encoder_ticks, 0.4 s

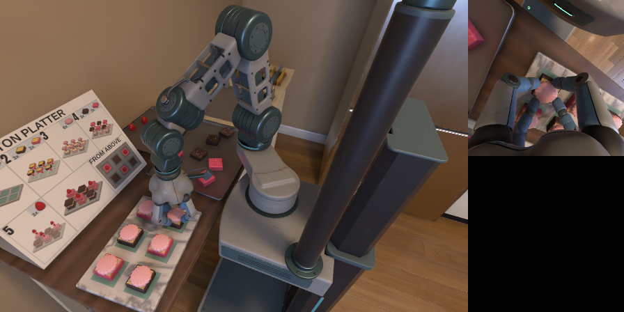R joints 51 -115 10 125 0 45 -15, 299 147 52, -1 0 -100, 19 98 -1, 41, tips 0 -29 157, 29 0 157, 0 32 157, -31 0 157. Torso joints 578. Base. Camera 19 500 645, 24 -72 -66, -93 -36 5
2629,740,2164,3471,2046,2562,1876,41,0,-29,157,29,0,157,0,32,157,-31,0,157,578,0,0,2048

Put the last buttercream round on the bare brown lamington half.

2629,739,2164,3471,2046,2560,1876,63,0,-41,157,41,0,157,0,41,157,-41,0,157,578,0,0,2048
